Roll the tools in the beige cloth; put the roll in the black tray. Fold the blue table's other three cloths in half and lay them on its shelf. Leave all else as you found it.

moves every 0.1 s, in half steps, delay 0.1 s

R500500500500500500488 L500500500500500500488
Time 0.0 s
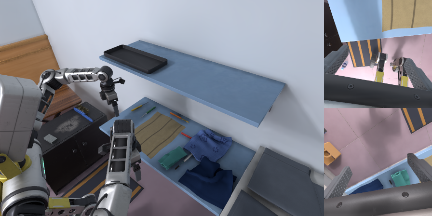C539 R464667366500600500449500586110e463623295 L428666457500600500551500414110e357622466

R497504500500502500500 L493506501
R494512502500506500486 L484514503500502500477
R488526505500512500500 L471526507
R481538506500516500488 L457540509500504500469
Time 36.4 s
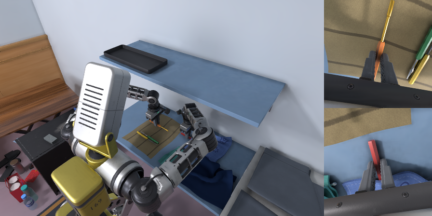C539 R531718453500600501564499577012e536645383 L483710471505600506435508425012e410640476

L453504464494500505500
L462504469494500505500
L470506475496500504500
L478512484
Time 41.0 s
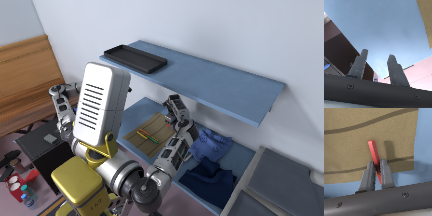C539 R509713467500600501564499577012e520646396 L425698493500600500507500400040e357645467

R426472501497502500500
R426478501
R429488496
R431496489
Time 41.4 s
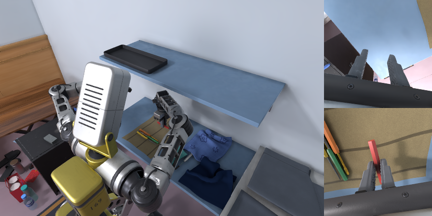C539 R493708467500600500565500576012e514642399 L425698493500600500507500400040e357645467

R426500483501500501500
R423502480
R428502479
R436502479e476484506
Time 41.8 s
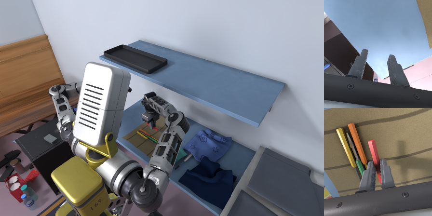C539 R477708463500600500565500576012e510640400 L425698493500600500507500400040e357645467

R450502483e480486504
R465504488
R478514493
R488524495
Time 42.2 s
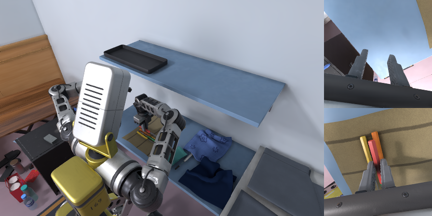C539 R467709460500600500565500576012e506637401 L425697493500600500507500400040e357645467

R493526498
R497522500
R500512500
hold
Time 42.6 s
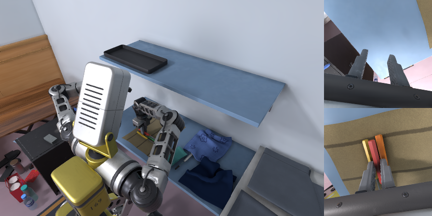C539 R466714459500600500565500576012e505640402 L425698493500600500507500400040e357645467

R500500500
hold
R500500500500500500510
R500500500500500500507
hold
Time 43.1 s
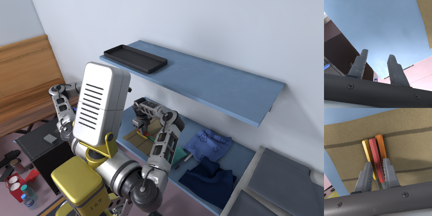C539 R466714459500600500565500576022e505640402 L425698493500600500507500400040e357645467

hold
hold
hold
R501470499500500500503 L501500499501498501500
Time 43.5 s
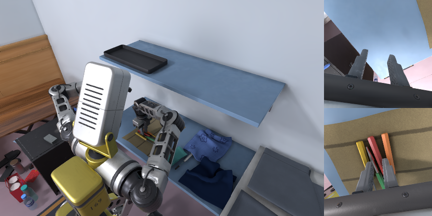C539 R466714459500600500565500576019e505640402 L425698493500600500507500400040e357645467

R504442496500500500504 L506500495501496501497
R512444489 L509498489500496500500
R518460484 L511500485500494500500
R527470479 L513500481500492500500
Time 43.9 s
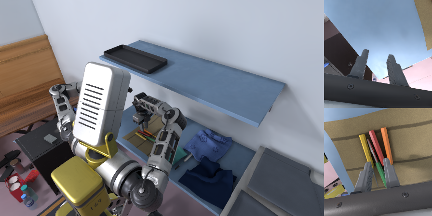C539 R467704458500600500565500576023e507635400 L426697491500600500510500401037e358645467

R536472471500500500503 L516500478500492500500
R546474462 L520500477500490500500
R554478455 L523500474500490500497
R558480451 L529500469500490500500
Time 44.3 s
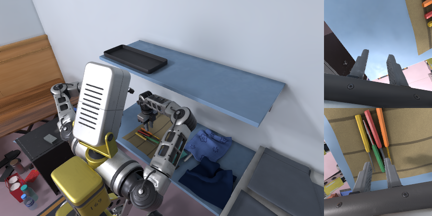C539 R476698450500600501565500576026e516629394 L430697487500600500517501402037e360644468

R563482447 L536502463500488500497
R567484446 L544502456500488500500
R569486445499500499503e551482439 L548502452500488500500e542476514
R567486446e545484436 L553502448500486500500e550472514
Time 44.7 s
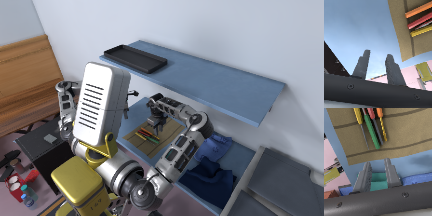C539 R491694439500600501565499576026e529626382 L439698478499600501526501403032e366642471

R564488446e544492438 L557502444499484499497e559476515
R561490449e541496437 L562504440499484499500e566478514
R560492453 L563504439500484500500e574478512
R561492451 L565504437500486500500e579478508
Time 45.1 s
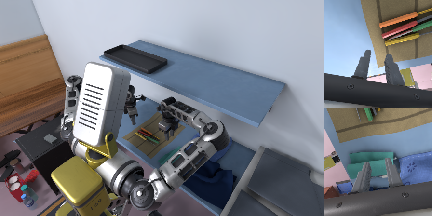C539 R505691427500600501565499576029e540623367 L452699465499600501537501407029e379636474

R564492449497498500503 L566504439499486499497e581480504
R567492446499494499500 L565504440499484499500e584482498
R571494445500492500500 L562506443500486500500
R574494442500492500500 L559506443499488499500
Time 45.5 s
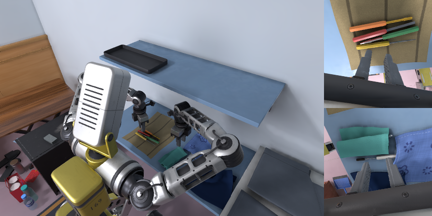C539 R519690415500600500563499578032e547624352 L466700451499600501548501412026e397631475

R573494441499492499500 L557508444497488497500
R570494443497492500500 L562512443496486496500
R568494448500492500500e507516432 L566518439496486496496e578500479
R565496450500492500500 L568524438495488494500e578502474
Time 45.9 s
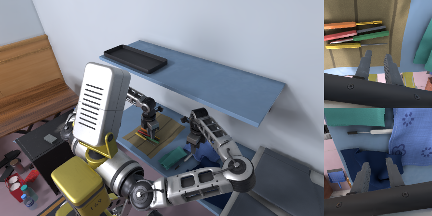C539 R535688403500600500558500582032e552629334 L480702438501600498557498418026e415630472

R558496454499492499503 L568526438495488494500
R549498462499492499500 L563526444496488496500
R540498467500494500500 L554522452496490496500
R528498478500496500500 L539516463496492496500
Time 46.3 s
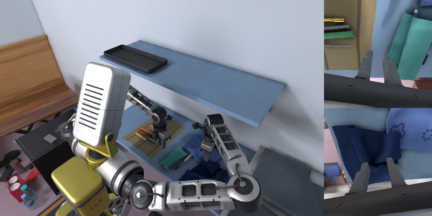C539 R548688393500600500553500585035e552633322 L494708425504600496564494423022e432632466

R518498487 L525510477
L512506489
R501500499
R500500500
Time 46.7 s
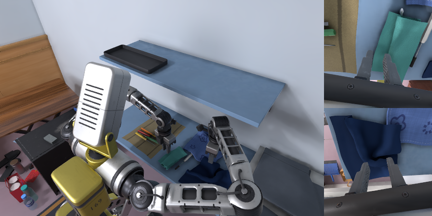C539 R551687390500600500551500586035e552635318 L499710421506600494566492425022e438635463

hold
hold
L500508500
L500518500
L501526499
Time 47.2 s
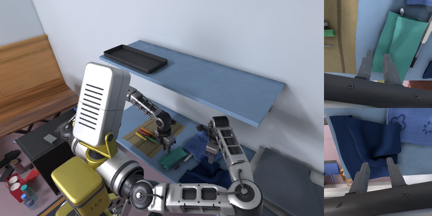C539 R551687390500600500552500586035e552635318 L499711421506600494566492425022e438635463

L501528499500498500503e507506496
L503524497
L504514496500500500505
L504508496
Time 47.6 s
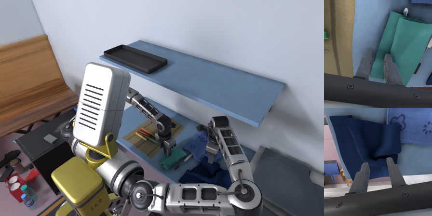C539 R551687390500600500552500586035e552635318 L499716420506600494566492425029e440637462

L503506497
hold
hold
hold
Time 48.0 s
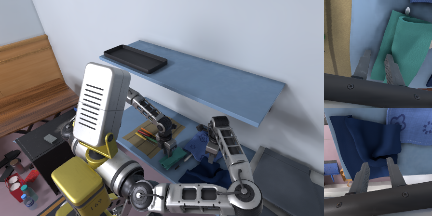C539 R551687391500600500551500586035e552635318 L500717420506600494566492425029e441638462

hold
L501502499
hold
L500502500
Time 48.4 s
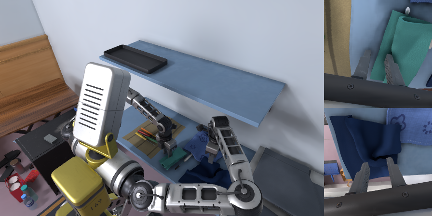C539 R551687390500600500551500586035e552635318 L500717420506600494566492425029e441638462

L500504500
hold
L500502500500500500497
L500502500
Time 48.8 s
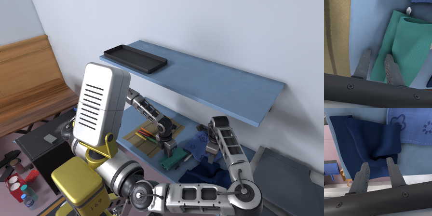C539 R551687390500600500551500586035e552635318 L500718420506600494566492425028e441638462

L500502500500500500496
L500504500
L500504500500500500496
hold
